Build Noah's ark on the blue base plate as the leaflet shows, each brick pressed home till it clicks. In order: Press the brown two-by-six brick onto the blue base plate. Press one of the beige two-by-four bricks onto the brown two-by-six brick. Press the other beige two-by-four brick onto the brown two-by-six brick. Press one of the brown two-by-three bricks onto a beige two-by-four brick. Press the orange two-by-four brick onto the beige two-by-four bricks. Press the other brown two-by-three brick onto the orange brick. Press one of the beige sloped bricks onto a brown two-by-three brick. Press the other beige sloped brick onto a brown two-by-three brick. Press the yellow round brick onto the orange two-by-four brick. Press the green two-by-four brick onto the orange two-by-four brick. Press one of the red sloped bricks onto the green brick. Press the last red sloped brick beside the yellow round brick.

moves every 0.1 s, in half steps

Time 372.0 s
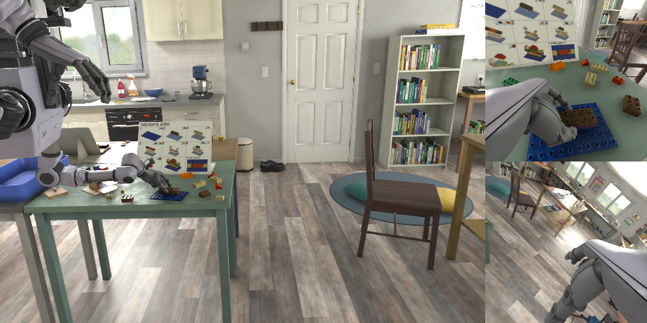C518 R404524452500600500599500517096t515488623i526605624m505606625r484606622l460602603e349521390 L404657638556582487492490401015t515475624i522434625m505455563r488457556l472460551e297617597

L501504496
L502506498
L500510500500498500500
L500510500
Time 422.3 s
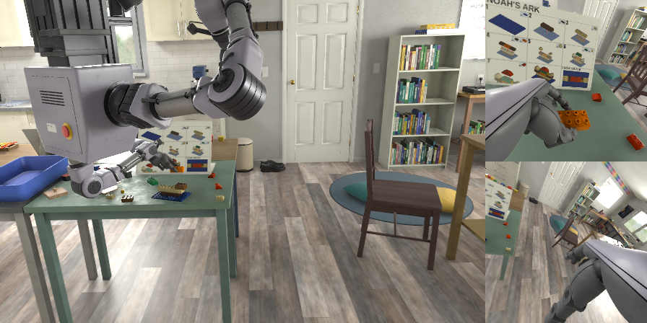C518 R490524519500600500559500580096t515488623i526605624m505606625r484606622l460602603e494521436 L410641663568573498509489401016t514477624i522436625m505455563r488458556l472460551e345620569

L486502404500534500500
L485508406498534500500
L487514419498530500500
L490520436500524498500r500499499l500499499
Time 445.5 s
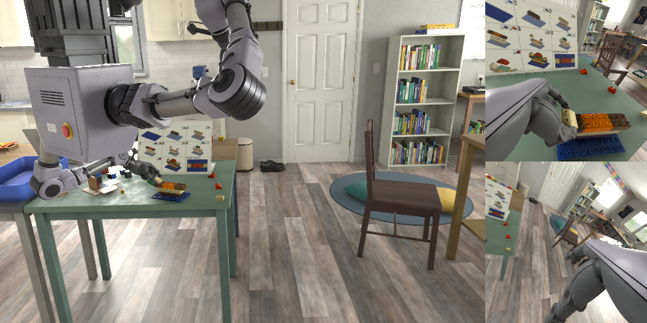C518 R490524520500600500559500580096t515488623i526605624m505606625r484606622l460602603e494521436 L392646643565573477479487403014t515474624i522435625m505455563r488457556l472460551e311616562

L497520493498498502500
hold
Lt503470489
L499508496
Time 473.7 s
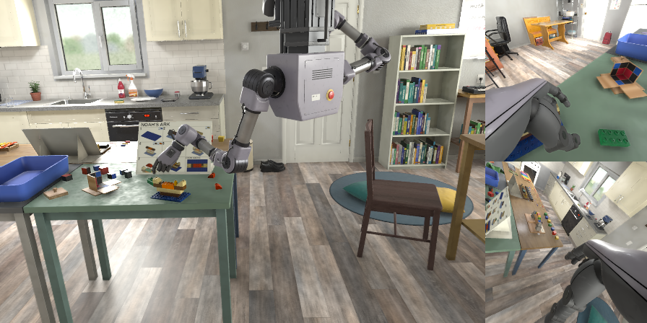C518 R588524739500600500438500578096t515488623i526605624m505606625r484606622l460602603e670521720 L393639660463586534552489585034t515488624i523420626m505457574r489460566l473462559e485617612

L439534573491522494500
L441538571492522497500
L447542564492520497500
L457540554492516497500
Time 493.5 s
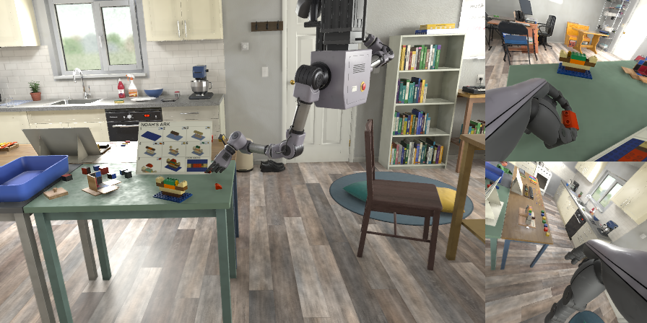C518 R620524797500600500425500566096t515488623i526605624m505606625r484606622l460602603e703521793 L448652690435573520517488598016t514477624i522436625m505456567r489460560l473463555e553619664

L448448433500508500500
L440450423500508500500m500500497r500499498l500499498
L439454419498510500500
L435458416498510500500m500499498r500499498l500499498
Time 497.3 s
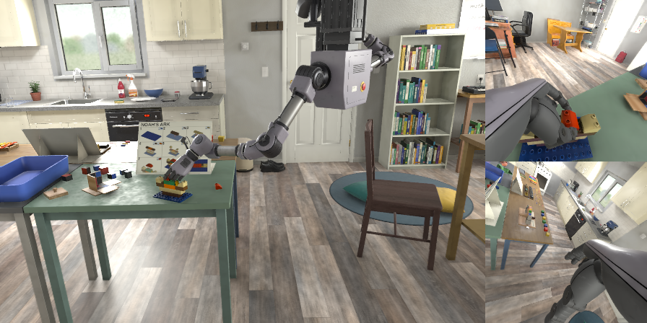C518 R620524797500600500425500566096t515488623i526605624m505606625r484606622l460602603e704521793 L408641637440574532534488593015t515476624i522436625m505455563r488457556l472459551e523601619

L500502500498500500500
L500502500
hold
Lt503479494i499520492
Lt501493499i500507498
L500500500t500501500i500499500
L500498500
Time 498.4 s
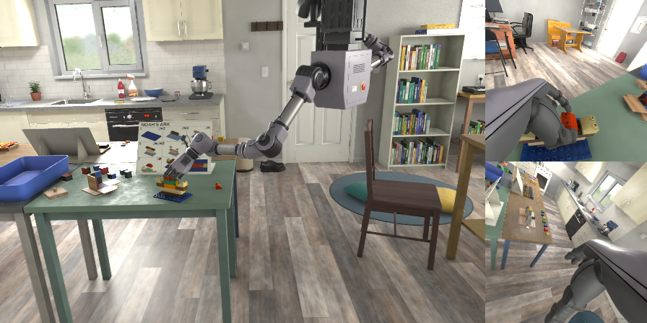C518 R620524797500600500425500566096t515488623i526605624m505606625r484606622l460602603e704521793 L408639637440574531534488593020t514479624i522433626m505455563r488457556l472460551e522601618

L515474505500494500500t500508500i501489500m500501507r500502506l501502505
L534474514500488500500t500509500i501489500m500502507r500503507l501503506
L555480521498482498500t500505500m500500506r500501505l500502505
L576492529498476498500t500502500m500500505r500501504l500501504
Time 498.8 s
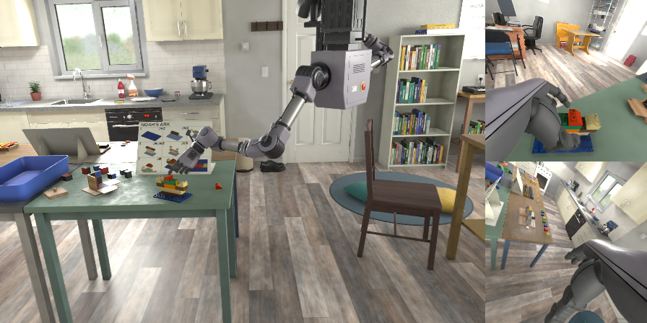C518 R620524797500600500425500566096t515488623i526605624m505606625r484606622l460602603e703521793 L417633640438575524524489596034t515488624i523421626m505457571r489460564l473463557e525601616

L591504536498468498500
L601520539499466496500
L601528539501466496500m500500501
L599536537501466496500
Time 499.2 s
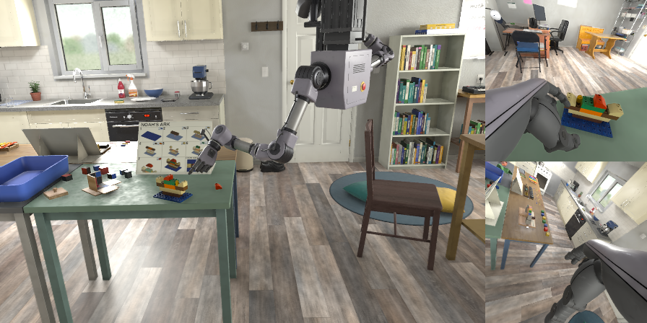C518 R620524797500600500425500566096t515488623i526605624m505606625r484606622l460602603e704521793 L435637647435576511503489599034t515488624i523420626m505457574r489460566l473463559e535611625

L599542539499464496500
L595548538499466496500
L587550537498470498500
L576550531500474498500
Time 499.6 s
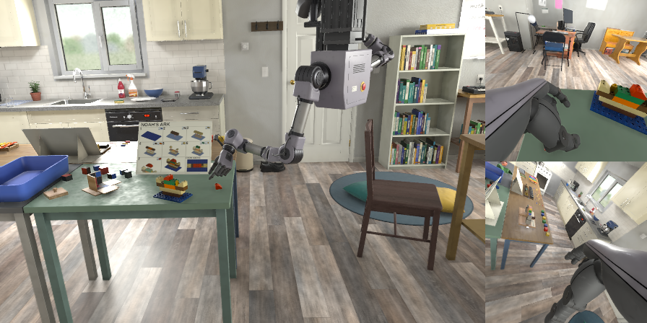C518 R620524797500600500425500566096t515488623i526605624m505606625r484606622l460602603e704521793 L457647655437577493476490597034t515488624i523420626m505457574r489460566l473463559e549618640

L557544522500480498500
L536534512500486498500
L519524507500492498500
L506512503
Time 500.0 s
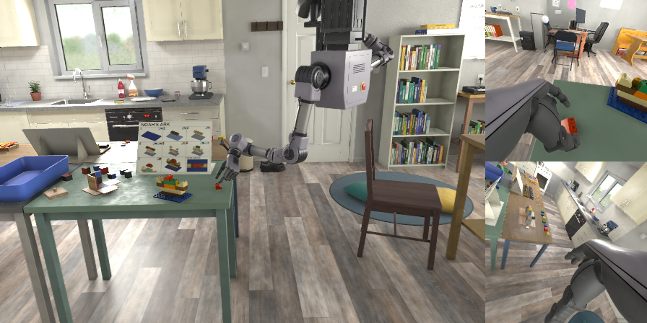C518 R620524797500600500425500566096t515488623i526605624m505606625r484606622l460602603e704521793 L464654657438578487468490594034t515488624i523420626m505457574r489460566l473463559e554620647

hold
L500500500
hold
L500502500t501498500i500502500
L500514500t500495500i499505500
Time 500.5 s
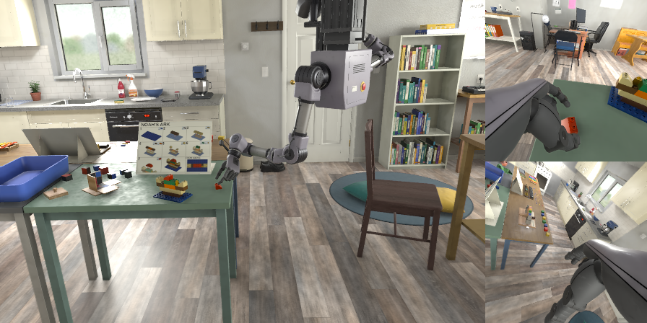C518 R620524797500600500425500566096t515488623i526605624m505606625r484606622l460602603e703521793 L464654657439578487467490594033t515487624i523421626m505457574r489460566l473463559e554620647

L500526500
L500530500t500496500i500505500
L500528500t500496500i499505500
L500520500i499505500
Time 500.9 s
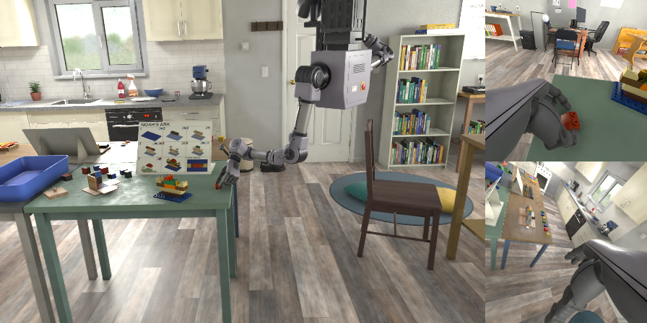C518 R620524797500600500425500566096t515488623i526605624m505606625r484606622l460602603e703521793 L464660657439578487467490594024t515482624i523428626m505457574r489460566l473463559e555620647

L500512500t500496500i499505500
Lt500496500i499505500
Lt500496500i499505500
Lt500496500i499505500
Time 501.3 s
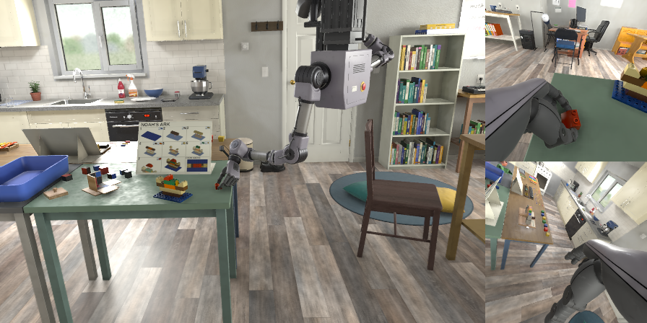C518 R620524797500600500425500566096t515488623i526605624m505606625r484606622l460602603e703521793 L464661657439578487468490594017t515478624i522434626m505457574r489460566l473463559e555620647

Lt500496500i499506500
Li500504499
Lt501492498i499508497m500500498r500499498l500499498
Lt501488497i499511496m500500497r500500497l500500497
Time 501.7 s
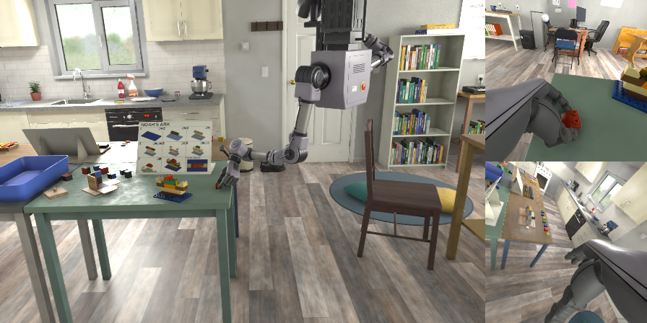C518 R620524797500600500425500566096t515488623i526605624m505606625r484606622l460602603e703521793 L464661657439578487467490594016t514477624i522435626m505457573r489460565l473462558e555620647

Lm500500497
L500498500t502487498i499512497m500500497r500500497l500500498
L498486500500502500500t502488498m500500497r500500497l500500498
L494472497m500500497l500500498
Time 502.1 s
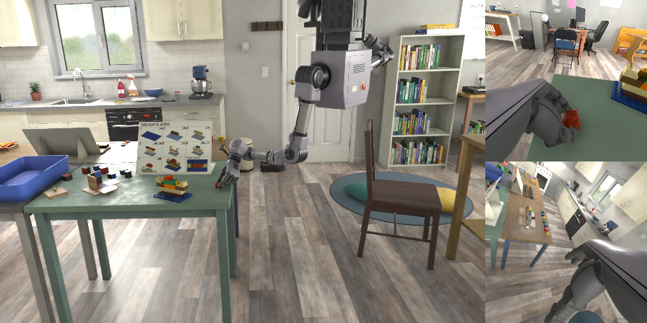C518 R620524797500600500425500566096t515488623i526605624m505606625r484606622l460602603e703521793 L464659657438578488468490594015t514476624i522435626m505457569r489460561l473462555e555620647

L481458491500508500500i499512496m500500497r500500497l500500498
L464450482500514500500
L446444471500522500500t503488497m500500497r500499497l500499498
L433444464500528500500
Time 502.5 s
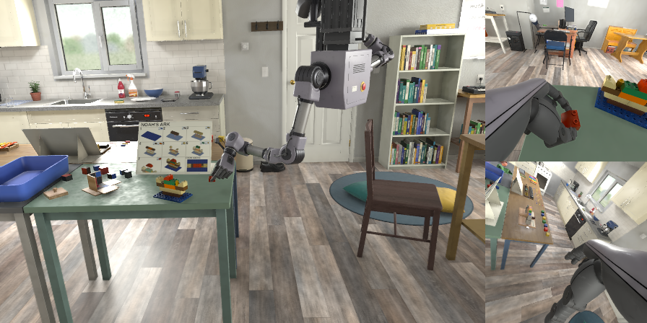C518 R620524797500600500425500566096t515488623i526605624m505606625r484606622l460602603e703521793 L455649653438578496480489597015t514476624i522436626m505457566r488459558l473462553e550619641

L424446459498532502500
L418450456500534502500m500499498r500499499l500499499
L416456456500534500500
L414460455500536500500
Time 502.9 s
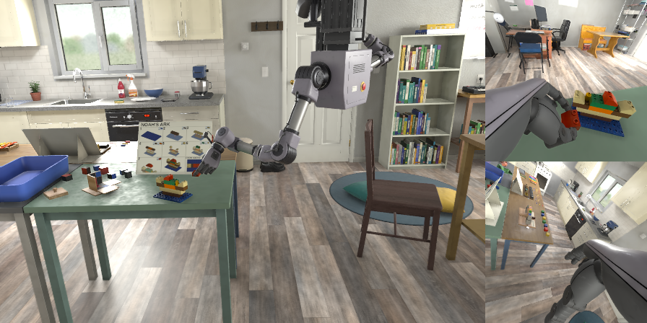C518 R620524797500600500425500566096t515488623i526605624m505606625r484606622l460602603e703521793 L438639644438578511505490599015t514476624i522436626m505456563r488458556l472461552e538612623

L414468455500536500500m500499499r500499499l500499499
L415474453500536500500
L425486461500530500500
L437498467500526500500
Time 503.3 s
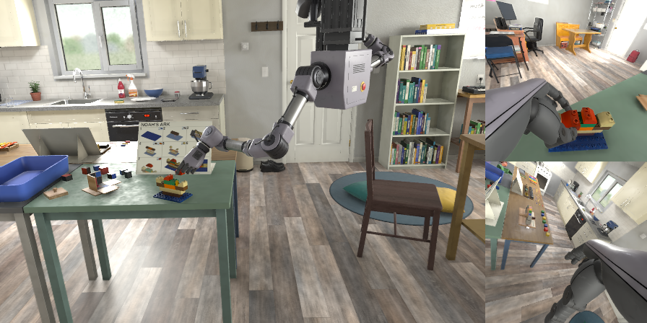C518 R620524797500600500425500566096t515488623i526605624m505606625r484606622l460602603e703521793 L421634636443578525529490595016t514476624i522436626m505455563r488457556l472460551e528599609

L457510477502518500500
L472516483500512500500
L489518494
L498514500
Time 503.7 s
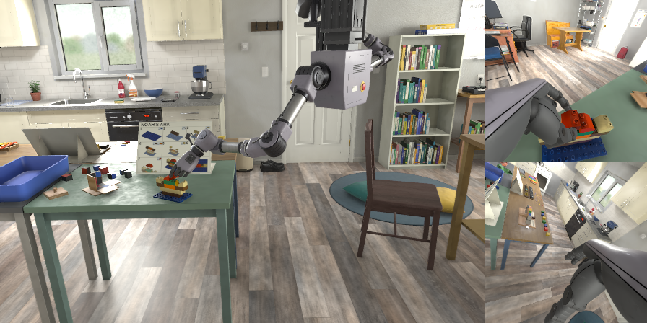C518 R620524797500600500425500566096t515488623i526605624m505606625r484606622l460602603e703521793 L416637633445578530536490593016t514476624i522436626m505455563r488457556l472460551e525596607

L500510500
hold
hold
hold
L498500502502496500500
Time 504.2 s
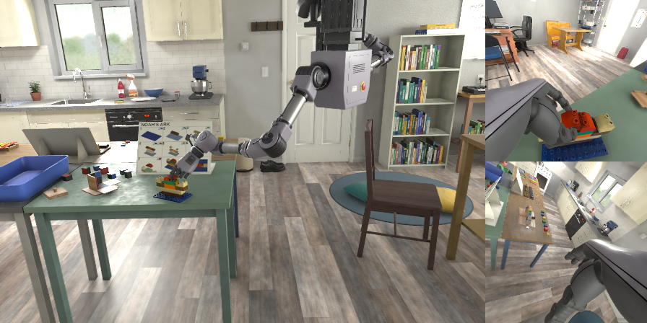C518 R620524797500600500425500566096t515488623i526605624m505606625r484606622l460602603e703521793 L416638633445578530536490593016t514476624i522436626m505455563r488457556l472460551e526597608

L495502505504494501500
L497504504
L500508500
L500510500
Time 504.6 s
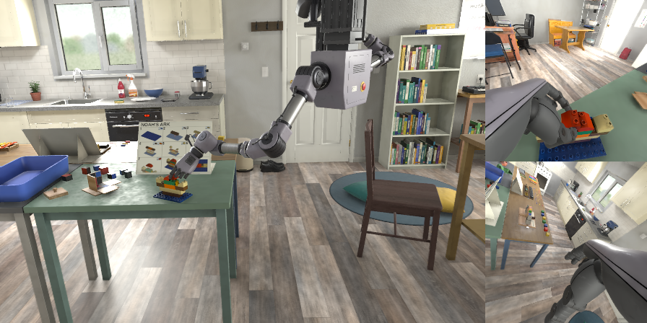C518 R620524797500600500425500566096t515488623i526605624m505606625r484606622l460602603e703521793 L415639634444578529533488594016t514476624i522436626m505455563r488457556l472460551e525598610

L500510502
L500506500
hold
hold
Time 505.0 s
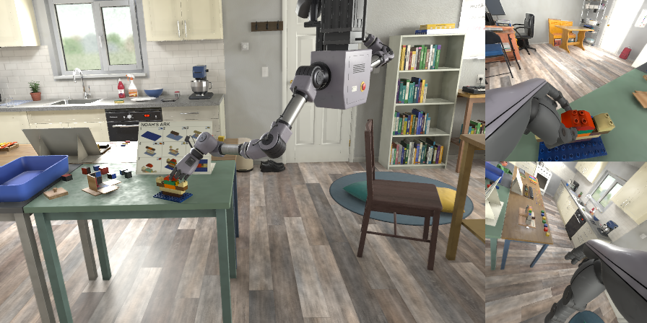C518 R620524797500600500425500566096t515488623i526605624m505606625r484606622l460602603e703521793 L415640634444577530533488594016t515477624i522436626m505455563r488457556l472460551e526599610

L502508500500496500500t503485497i499514496r500500501
L504512503t503476493i498522491m500500501
L504516503502496498500t504472491i498526489
L506520503t504472491i498527488
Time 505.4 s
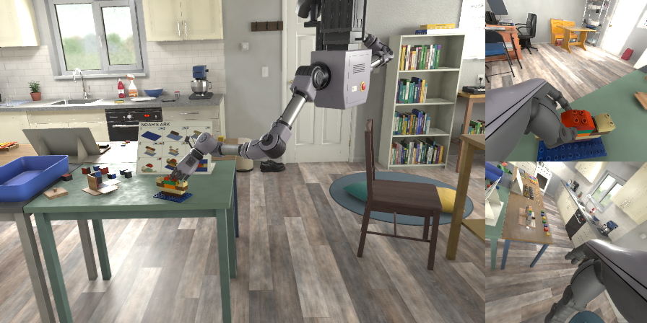C518 R620524797500600500425500566096t515488623i526605624m505606625r484606622l460602603e703521793 L415641634443577529531488594015t515476624i522436625m505455563r488457556l472460551e526599611

L506520503
Lm500500499r500500499
L504506501
L502500498498500500500
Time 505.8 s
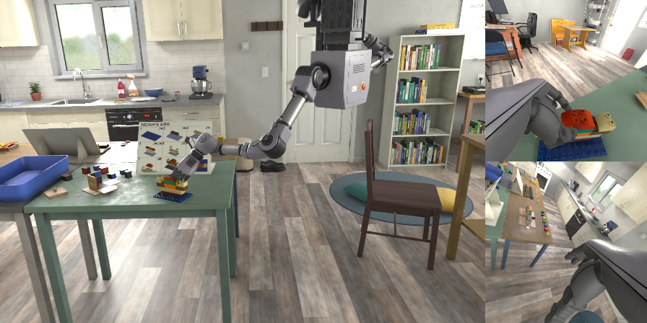C518 R620524797500600500425500566096t515488623i526605624m505606625r484606622l460602603e703521793 L415641634443577529531488594015t514476624i522436625m505455563r488457556l472460551e526600612

L500500500
L500500500
hold
hold
L500498500t502486497i499514496
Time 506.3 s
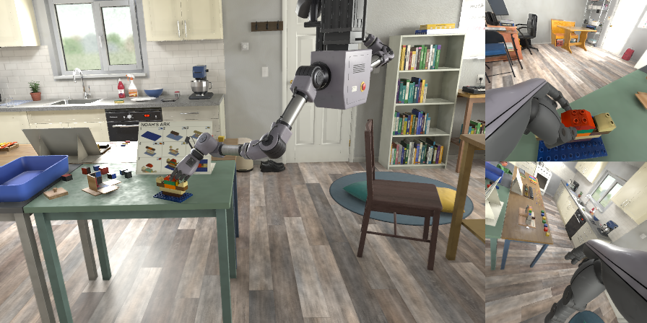C518 R620524797500600500425500566096t515488623i526605624m505606625r484606622l460602603e704521793 L415641634443577528531488594015t514476624i522436625m505455563r488457555l472460551e526600612

Lt501500500i500501500
L500496500t500501500i500499500
L500494500
L500490500t501500500i500500499
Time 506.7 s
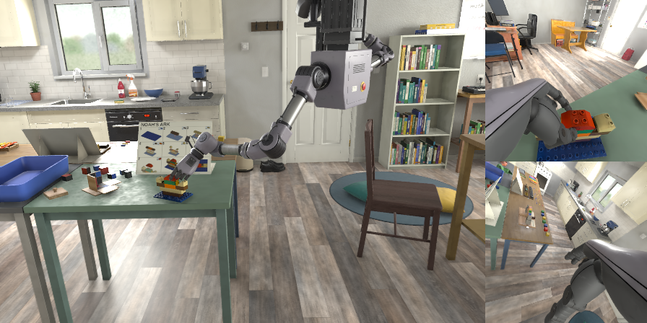C518 R620524797500600500425500566096t515488623i526605624m505606625r484606622l460602603e704521793 L415640634443577528531488594018t514478624i522434626m505455563r488457555l472460551e526599611

L500486500t500501500i500500499
L500480500t500504500i500495500m500500501r500500501
L498474500t501508500i501489500m500501505r500502505l500501504
L494464499t501510500i501488500m500501506r500501505
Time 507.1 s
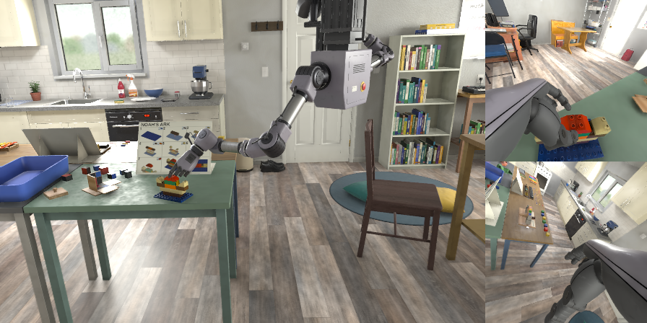C518 R620524797500600500425500566096t515488623i526605624m505606625r484606622l460602603e703521793 L415636634443577528531489594024t514481624i523429626m505455564r488458557l472460552e525598609

L490456498t501510500i501489500m500500506r500501505l500501504
L481446495i501492500m500500506r500501506l500501504
L473442493t500503500m500500505l500501504
L467442492i500498500m500501504
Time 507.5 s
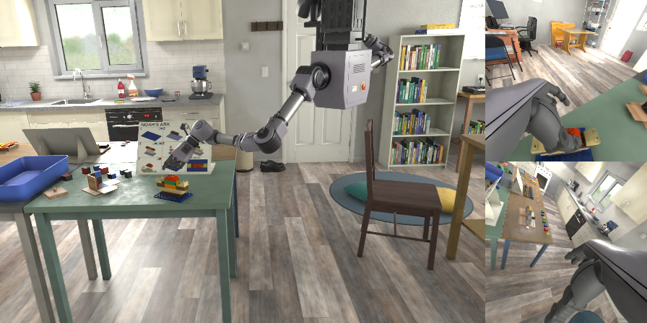C518 R620524797500600500425500566096t515488623i526605624m505606625r484606622l460602603e703521793 L410624633443577528531488594039t515491624i524417625m505456573r489460565l473462558e520592607

L467448490l500501502
L475460494r500500501
L485474495
L492488499
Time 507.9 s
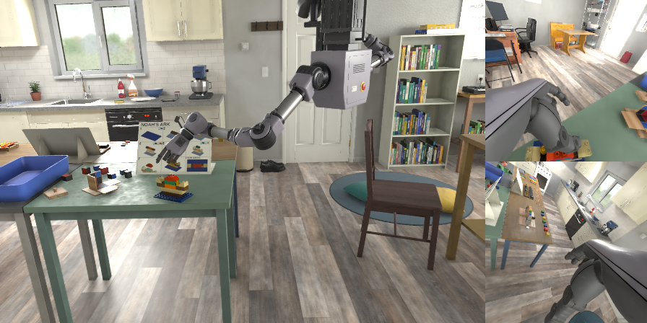C518 R620524797500600500425500566096t515488623i526605624m505606625r484606622l460602603e703521793 L406616631443577528531488594039t515491624i524417625m505457574r489460566l473463559e515588608

hold
L500500500
hold
hold
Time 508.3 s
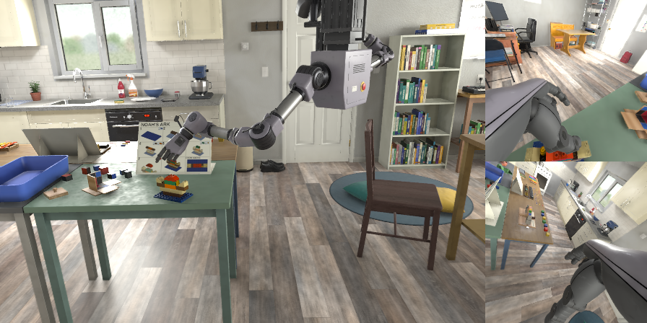C518 R620524797500600500425500566096t515488623i526605624m505606625r484606622l460602603e703521793 L405616631443577528531488594039t515491624i524417625m505457574r489460566l473463559e515588608

hold
hold
hold
hold
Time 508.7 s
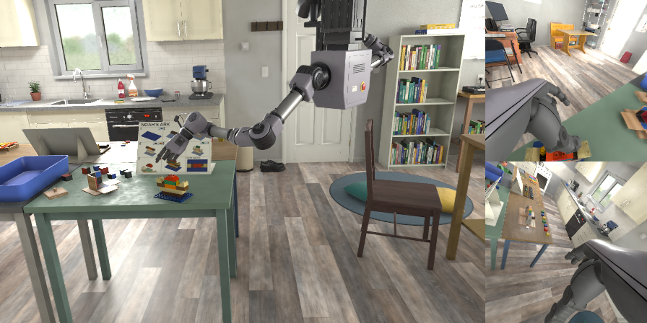C518 R620524797500600500425500566096t515488623i526605624m505606625r484606622l460602603e703521793 L405616631443577528531488594039t515491624i524417625m505457574r489460566l473463559e515588608

done
